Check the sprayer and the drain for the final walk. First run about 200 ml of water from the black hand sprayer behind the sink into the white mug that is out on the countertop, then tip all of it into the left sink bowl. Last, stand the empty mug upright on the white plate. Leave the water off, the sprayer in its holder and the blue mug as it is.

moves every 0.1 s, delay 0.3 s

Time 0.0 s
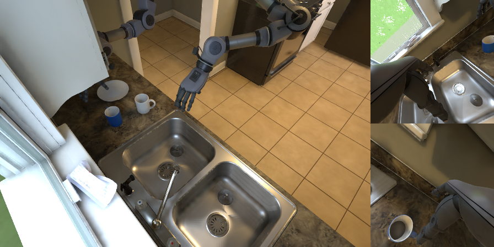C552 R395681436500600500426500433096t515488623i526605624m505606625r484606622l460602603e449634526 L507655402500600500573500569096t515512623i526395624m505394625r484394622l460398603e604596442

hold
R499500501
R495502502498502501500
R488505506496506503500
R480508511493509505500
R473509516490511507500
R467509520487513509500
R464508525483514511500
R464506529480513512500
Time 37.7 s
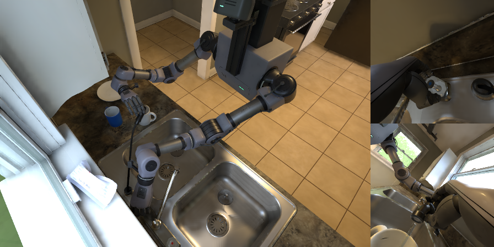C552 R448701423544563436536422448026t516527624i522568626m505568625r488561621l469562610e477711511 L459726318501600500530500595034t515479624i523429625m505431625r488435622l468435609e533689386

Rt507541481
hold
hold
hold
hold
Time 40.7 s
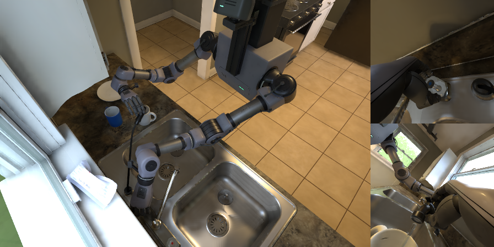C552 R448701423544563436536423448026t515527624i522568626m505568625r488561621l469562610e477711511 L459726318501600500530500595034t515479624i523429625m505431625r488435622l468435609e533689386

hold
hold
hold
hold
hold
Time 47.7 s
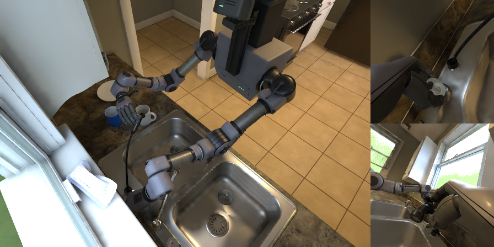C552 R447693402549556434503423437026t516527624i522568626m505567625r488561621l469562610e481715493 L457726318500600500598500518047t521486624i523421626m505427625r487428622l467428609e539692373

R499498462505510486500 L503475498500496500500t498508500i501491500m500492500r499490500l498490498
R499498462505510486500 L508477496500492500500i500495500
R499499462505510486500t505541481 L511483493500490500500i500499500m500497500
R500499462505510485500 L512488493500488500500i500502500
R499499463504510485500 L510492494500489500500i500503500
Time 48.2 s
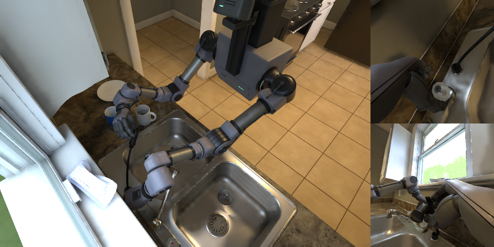C552 R447692381552548429471432433026t516527624i522568626m505567625r488561621l469562610e489716474 L458715318500600500598500520076t515498625i525404626m505409626r485409622l463409609e538689373

R499500463505510485500 L507494496500492500500
R498500463506510486500 L504497497501496499500
R497500463506510487500
R495505465508508489500 L500499499500499500500
R492511468512504491500
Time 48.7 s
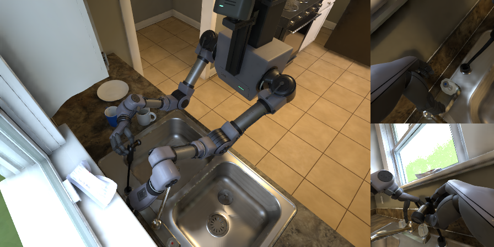C552 R446691360551539424442450435026t514527624i522568626m505568625r488561621l469562610e497713457 L463709314500600500592501538080t515500624i525405626m505406626r485406622l462408608e540692373

R490515473515501494500
R488516475516500496500
R490519480514500497500 L500500500
R493521487510500498500
R496524493
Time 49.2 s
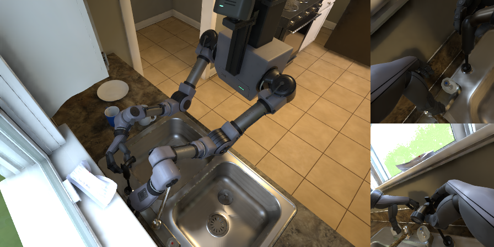C552 R443694344551542425428472436026t514527624i522568626m505568625r488561621l469562610e497701443 L464708314500600500592500540080t515500624i525406626m505406626r485406622l462408608e539691373

R497526497502501500500
R498524499
R499519500
R499513500
hold
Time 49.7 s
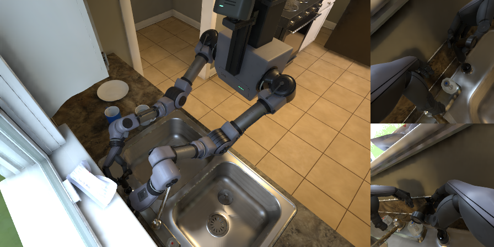C552 R439707336553552433428487432026t514527624i522568626m505568625r488561621l469562610e492690439 L464708314500600500592500540080t515500624i525406626m505406626r485406622l462408608e539691373

hold
Rt508540481
hold
hold
hold
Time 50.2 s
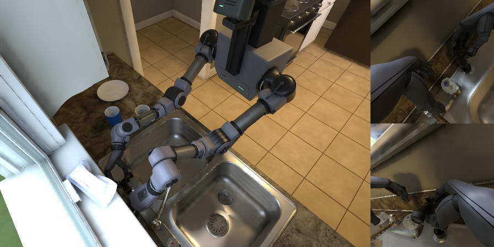C552 R439713336553553433427487432026t514527624i522568626m505568625r488561621l469562610e491690440 L464708314500600500592500540080t515500624i525406626m505406626r485406622l462408608e539691373

R500501500
R499502501
R499504502
R499505502
R500505501
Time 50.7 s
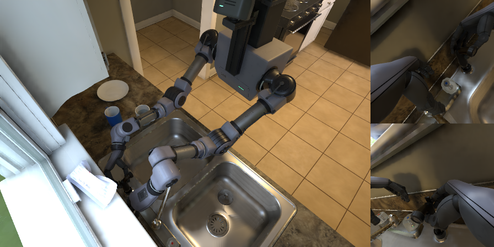C552 R439713336553553433427487432026t515527624i522568626m505568625r488561621l469562610e491690440 L464708314500600500592500540080t515500624i525406626m505406626r485406622l462408608e539691373

R500505500
R500505500
R499504500
R499504500
R500504500
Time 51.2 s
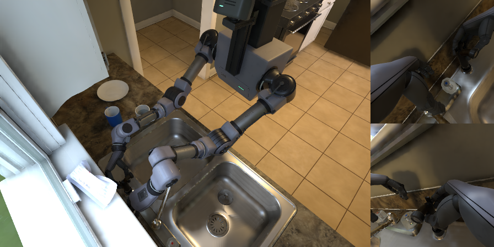C552 R439716336553553433427487432026t515527624i522568626m505568625r488561621l469562610e491691440 L464708314500600500592500540080t515500624i525406626m505406626r485406622l462408608e539691373

R500505500
R500506500
R500505500
R500505500
hold
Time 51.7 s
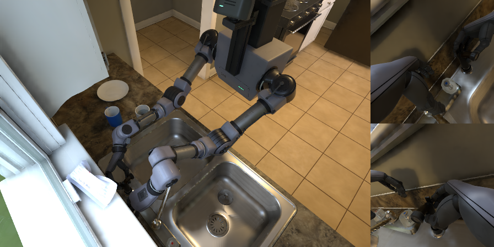C552 R439719336553553433427487432026t515527624i522568626m505568625r488561621l469562610e490690440 L464708314500600500592500540080t515500624i525406626m505406626r485406622l462408608e539691373

R500501500
hold
hold
hold
hold
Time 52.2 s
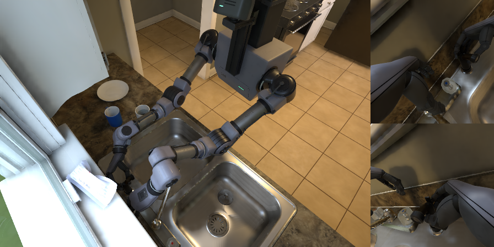C552 R439721337553553433427487432026t515527624i522568626m505568625r488561621l469562610e490690440 L464708314500600500592500540080t515500624i525406626m505406626r485406622l462408608e539691373

hold
hold
hold
hold
hold
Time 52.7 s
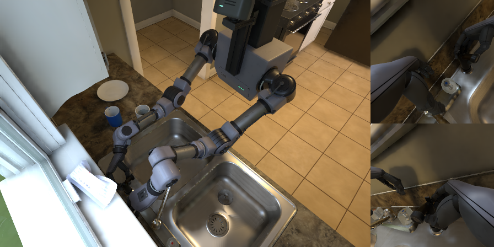C552 R439721337553553433427487432026t515527624i522568626m505568625r488561621l469562610e490690440 L464708314500600500592500540080t515500624i525406626m505406626r485406622l462408608e539691373

hold
R500500500t506533487i498477491m499490496
Rt502513497i499491498m500496499
Rt500499500i500501500m500501500
Rr500501500l500501500
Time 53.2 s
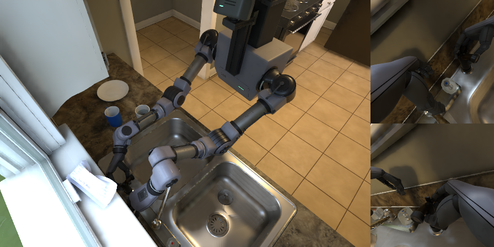C552 R439721337553553433427487432026t515527624i522568626m505568625r488561621l469562610e490690440 L464708314500600500592500540080t515500624i525406626m505406626r485406622l462408608e539691373

R500500500500499500500i500501500r500502500l500502500
Rt501502499m500498499
Rt501501499i500501499m500500499r500503500l499503500
Rt501496499i500505499m500503499r499508500l498507500
Rt501494499i501507499m500506499r499511500l498512500
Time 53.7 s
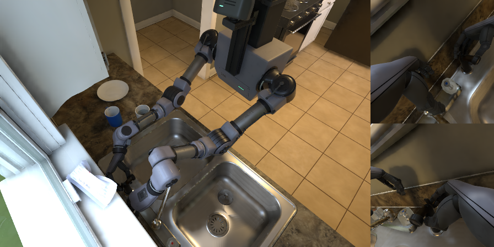C552 R439721336553553433428487432034t514522625i523571626m505572626r488562621l469563610e490690440 L464708314500600500592500540080t515500624i525406626m505406626r485406622l462408608e539691373

Rt500495500m500506500r499509500
Ri500503500m500505500r499506500l499507500 Lt500501500i500499500m500499500r500498500l500498499
R497501503t500499501m500502501r500504500l499504500 L503494500t500505500i500496500m500495500r500495500l499495498
R493502507t500498500i500501500m500501500r500505500l499504500 L507488500t500508500i501493500m500492500r499492500l498493497
R489502511t500495500i500504500m500504500r499507500l499506500 L513485501t500510499i501493500m500490500r499492500l498493497
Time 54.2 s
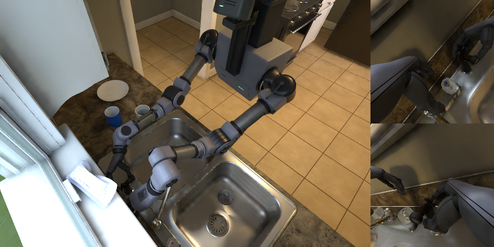C552 R439721337553553434428487432046t515517624i523577625m505578625r487573621l466574610e489690440 L464708314500600500592500540080t515500624i525406626m505406626r485406622l462408608e539691373

R487499513t500498500i500501500m500501500r500503500l500502500 L519484501i501493499r499493500l499494497
R484492516t500496500i500504500m500504500r500504500l499504500 L525484502501500499500m500496500l499496498
R482484519t500498500i500501500m500501500r500501500l500501500 L529484503
R482476525t500495500i500505500m500505500r500504500l499504500 L527486504
R485471530501500499500t500493500i501507500m500507500r499507500l499505500 L522487504500500500500
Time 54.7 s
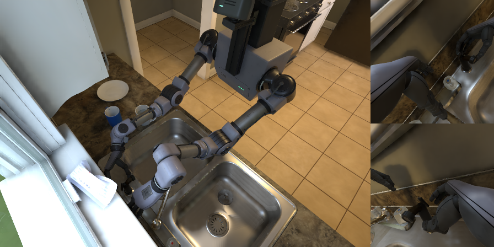C552 R436722340553553434428487432053t515514624i524580625m505582625r486581622l465581610e487690443 L468703314500600500592500540096t515510624i526397625m505396626r484397622l461401605e541693372

R490472538502500498500t500490500i501510500m500510500r499510500l498508499 L517489504
R497475544503499497500t500489500i501511500m500510500r499511500l498508497 L512491503500501500500
R502478548502498497500t500489500i501511500m500511500r499511500l498509496 L507494502
R504480548501498497500t500489500i501507501m500511500r499511500l498510496
R506482549501499497500t500490499i501507500m500509500r499510500
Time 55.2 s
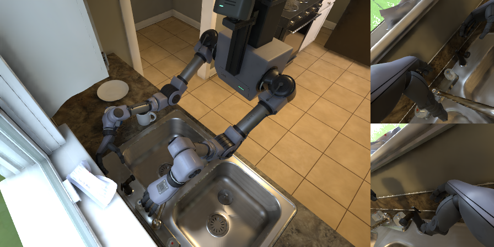C552 R427709356554553434428489432069t515506624i524589625m505591625r485589622l463589609e484697451 L482695316500600500592500540096t515512623i526394624m505394626r484394622l460398603e545697371

R508483551501499497500i501506499l499507497
R510486552500499497500l499505497
R511489551499499497500r500501500
R511491552499499497500i500501500
R511493552499499497500l500500501
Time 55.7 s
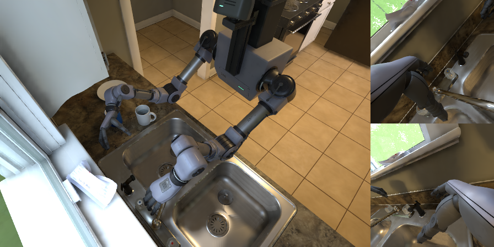C552 R429699380556553436428494431096t515490624i526602625m505605625r484604622l461598605e484709468 L484693317500600500592500539096t515512623i526394624m505394626r484394622l460398603e546697370

R511495553498499497500l500501500
R510498553498499497500
R509501554498500497500
R507504552498500497500
R504507546498500497500
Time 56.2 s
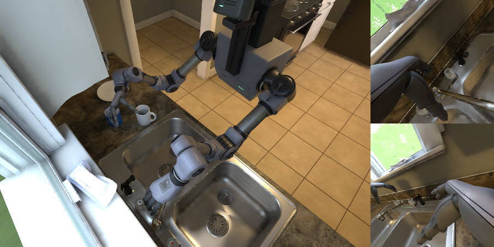C552 R436693410559549436428497431096t515488623i526606624m505606625r484606622l460602603e481716499 L484693317500600500592500539096t515512623i526394624m505394626r484394622l460398603e546697370

R501509539
R497512534499501498500
R494514531499501498500
R490519531499502498500
R486523530500502498500
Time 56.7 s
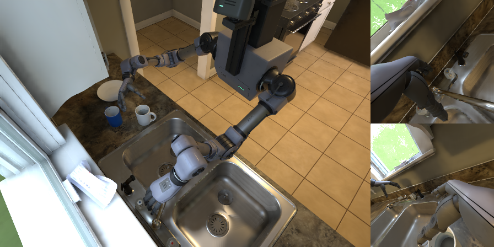C552 R439696436561545435427498431096t515488623i526605624m505606625r484606622l460603603e482701542 L484694317500600500592500539096t515512623i526394624m505394626r484394622l460398603e546697370

R487520524
R491513515
R495507507
hold
R500500500500501499500
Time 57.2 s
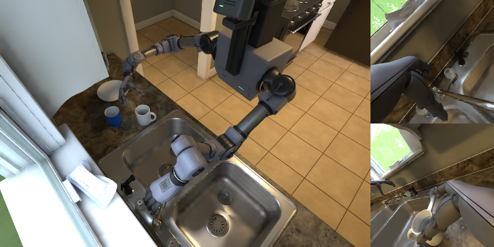C552 R434706452560542432425499433096t515488623i526605624m505606625r484606622l460603603e483686557 L484694317500600500592500539096t515512623i526394624m505394626r484394622l460398603e546697370

hold
R500500500500500500500
hold
R501501499
R503506495500497500500
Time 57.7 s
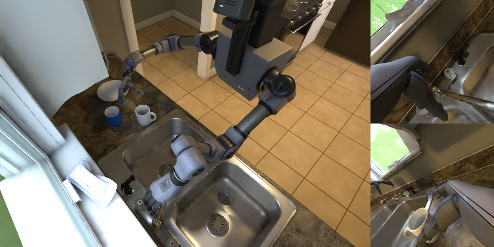C552 R433707454560542432425500434096t515488623i526605624m505606625r484606622l460603603e483686557 L484693317500600500592500539096t515512623i526394624m505394626r484394622l460398603e546697370

R506511489500494500500
R508515483500491500500
R511518481500489500500
R512518482500490500500
R512515485501492500500
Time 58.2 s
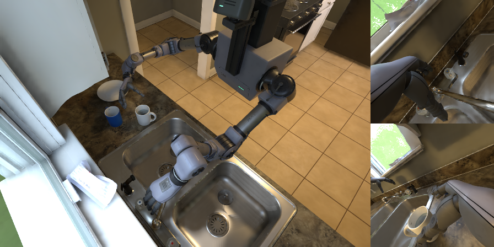C552 R434710452563542435428500430096t515488623i526605624m505606625r484606622l460603603e484692553 L484694317500600500592500539096t515512623i526394624m505394626r484394622l460398603e546697370

R512513487501492501500
R513512488500493501500
R513510489500494500500
R511508491500494500500
R506505494
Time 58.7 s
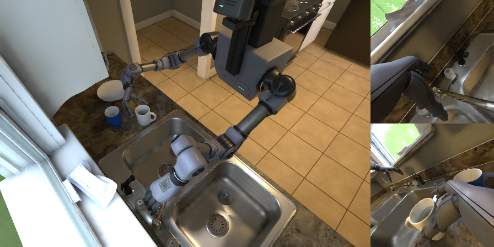C552 R440718444573542446440500420096t515488623i526605624m505606625r484606622l460603603e485708537 L484693317500600500592500539096t515512623i526394624m505394626r484394622l460398603e546697370

hold
hold
Rt500501500i500499500m500499500r500499500l500499501
Rt500504501i500495501m500495500r500495500l501496502
hold
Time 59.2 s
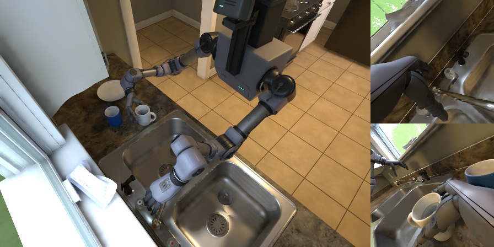C552 R445722439577542453448500415096t515488623i526605624m505606625r484606622l460603603e486712531 L484693317500600500592500539096t515512623i526394624m505394626r484394622l460398603e546697370

Rt500506501i499493501m500495500r500495500
Rt500507501m500495500r500495500
Ri500496500m500495500r500495500
Rt500504500i500497500m500495500r500495500l499503498
Rt500503500i500497500m500495500r500495500
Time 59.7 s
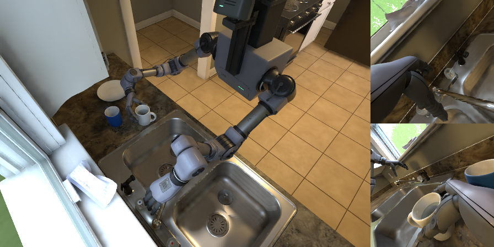C552 R445722440577542453448500415093t515493624i525600626m505601625r484601622l461599605e486712531 L484693317500600500592500539096t515512623i526394624m505394626r484394622l460398603e546697370

Rt500503500i500496500m500495500r500495500
Rt500498500m500495500r500495500l500501500
Ri500497500m500495500r500495500
Ri500496500m500495500r500495500
Rm500495500r500495500
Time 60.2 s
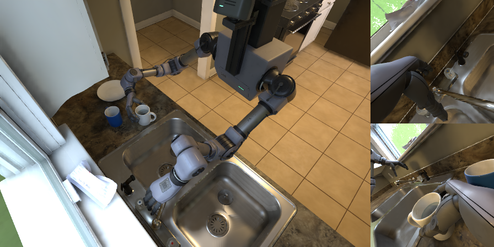C552 R445722440577542453448500415080t515499625i525594626m505594625r485594622l460601603e486712531 L484693317500600500592500539096t515512623i526394624m505394626r484394622l460398603e546697370

Rt500499500i500497500m500501500r500495500
Ri500496500m500501500r500495500
Rr500501500
Ri500501500r500501500
Rt501516502i500495500m500496500r500498500
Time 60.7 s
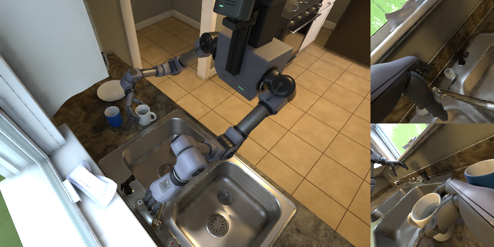C552 R445722439577542453448500415077t515496625i524588626m505588625r486586622l460602603e486712531 L484693317500600500592500539096t515512623i526394624m505394626r484394622l460398603e546697370

Rt501534500i499485499m500491499r500496500l500499501
Rt502549495i498476497m500487498r500494500l500498501
Ri498476497m500487498r500493500
Rt503545493i498474496m500485497
hold
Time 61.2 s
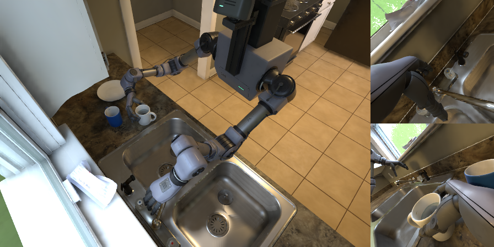C552 R445722440577542453448500415072t515500625i524586626m505588625r486586622l460601604e486712531 L484694317500600500592500539096t515512623i526394624m505394626r484394622l460398603e546697370

Rt503544494m500485498
hold
hold
R499492500
R499483500
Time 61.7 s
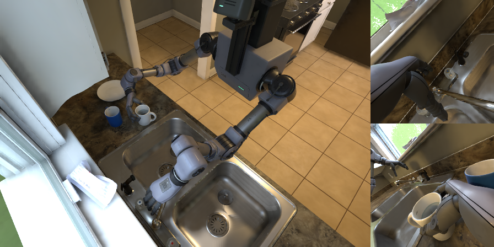C552 R445722439577542453448500415070t514502625i524586625m505588625r486586622l461600604e486712531 L484693317500600500592500539096t515512623i526394624m505394626r484394622l460398603e546697370

R500474500
R499470500
R499473500t506544494
R499478500 L500500500
R500487500
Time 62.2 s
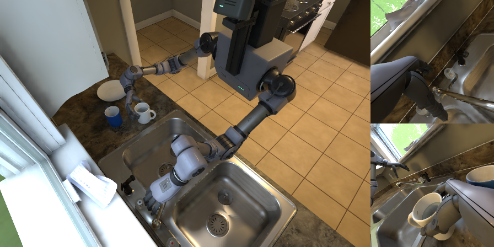C552 R445718440577543453448500415070t513502625i524586625m505588625r486587622l461600604e484710533 L484694317500600500592500539096t515512623i526394624m505394626r484394622l460398603e546697370

hold
hold
hold
B497500502
B489500512
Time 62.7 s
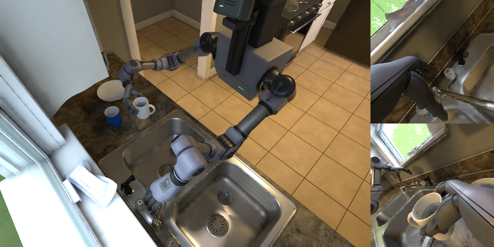C552 R445707440577542453448500415070t514502625i524586625m505588625r486587622l461600604e482706535 L484694317500600500592500539096t515512623i526394624m505394626r484394622l460398603e546697370

B477501527
Rt506544494r500492499 B464501542
B454501553
B446500563
B440499570
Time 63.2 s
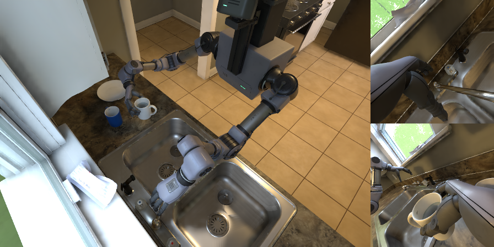C552 R449707437579543456451500413070t514502625i524586625m505588625r486587622l461600604e483706534 L493693316500600500590500543096t515512623i526394624m505394626r484394622l460398603e553697372

B438499571
B438500571
B442500568
B447500563
B456500552
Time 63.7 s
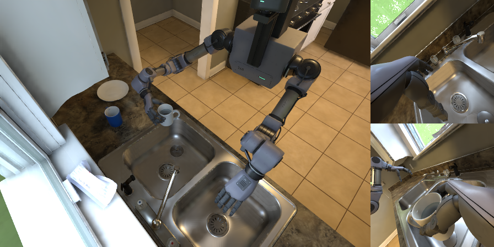C552 R482707427587542476473500404070t515502625i524586625m505588625r486586622l461600604e491706528 L553693319500600500578500563096t515512623i526394624m505394626r484394622l460398603e598697387

B466500540
B477500526
B490500512
hold
hold
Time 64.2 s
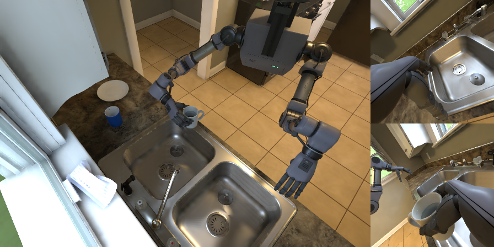C552 R513707424591542495495500400070t515502625i524586625m505588625r486586622l461600604e499706525 L605694334500600500562500578096t515512623i526394624m505394626r484394622l460398603e634698410

hold
hold
hold
hold
R501498491499501501500
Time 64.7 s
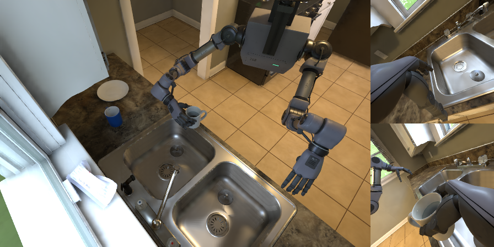C552 R515707424590542497496500400070t515502625i524586625m505588625r486586622l461600604e500706525 L609693336500600500561500579096t515512623i526394624m505394626r484394622l460398603e637697413

R504498481499502501500
R507497469498503502500
R508497462497504503500
R509496458496504503500
R510496458496505503500
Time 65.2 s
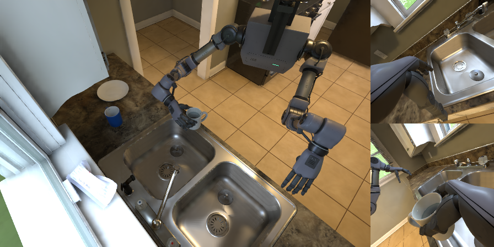C552 R516707420590543495495499400070t515502625i524586625m505588625r486586622l461600604e502709521 L609694336500600500561500579096t515512623i526394624m505394626r484394622l460398603e637697413

R510496458497505504500
R510496457497505504500
R509496457496505504500
R509496456496505503500
R509496458496505503500
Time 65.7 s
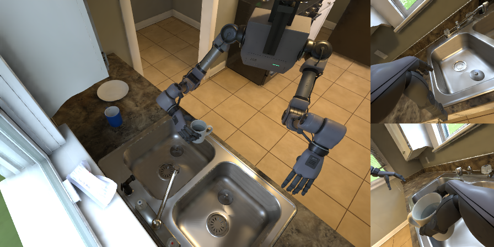C552 R521706398587548485488493401070t515502625i524586625m505588625r486586622l461600604e515716497 L609694336500600500561500579096t515512623i526394624m505394626r484394622l460398603e637697413

R510496457496505504500
R510496457496505504500
R510496457497505504500t503544494r500492500
R509496456497505504500
R509496457496505503500
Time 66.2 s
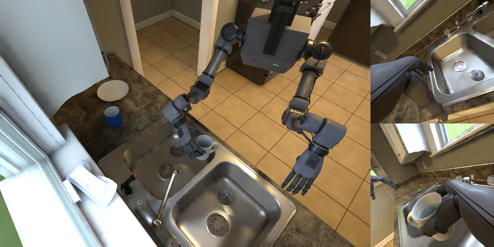C552 R526705374582551475480485403070t515502625i524586625m505588625r486586622l461600604e529713476 L609694336500600500561500579096t515512623i526394624m505394626r484394622l460398603e637697413

R508496457496505503500
R508496458496505504500
R509496457496506504500
R508496459495506505500
R506497467493504508500
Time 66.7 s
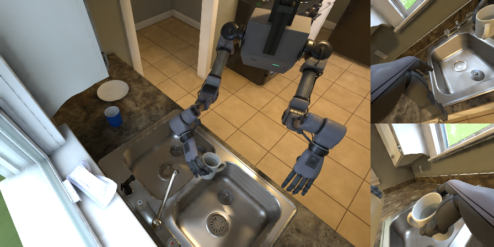C552 R531703351577554466474478406070t515502625i524586625m505588625r486586622l461600604e538703460 L609694336500600500561500579096t515512623i526394624m505394626r484394622l460398603e637697413

R504497477491503512500
R501498488489502514500
R500499497489501514500
R499500501490501513500
R499499501490501513500
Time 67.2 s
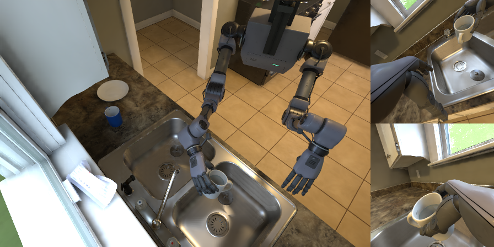C552 R535702332569558456470467410070t515502625i524586625m505588625r486586622l461600604e543689449 L609693336500600500561500579096t515512623i526394624m505394626r484394622l460398603e637697413

R500498500491500512500
R501498500492500510500
R502498501492500510500
R502499502492500510500
R501499501492500510500
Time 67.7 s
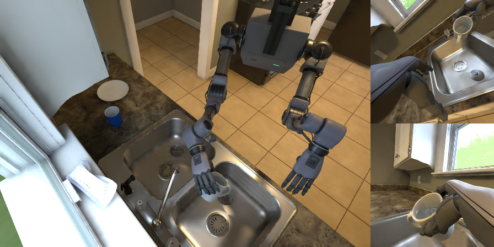C552 R535703330552564443480444419070t515502625i524586625m505587625r486586622l461600604e546695451 L609694336500600500561500579096t515512623i526394624m505394626r484394622l460398603e637697413

R501498501493500510500
R501498501493500509500
R502498502493500509500
R502499502493500509500t502547492r500494499
R502499501494500508500
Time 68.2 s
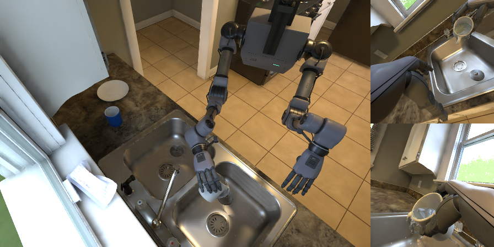C552 R536702331539564433493430429070t515502625i524585625m505587625r486585622l461600604e548699453 L609694336500600500561500579096t515512623i526394624m505394626r484394622l460398603e637697413

R502499501494500509500
R502499502493499509500
R503500502493499509500
R503499502493500509500
R503499502493500509500
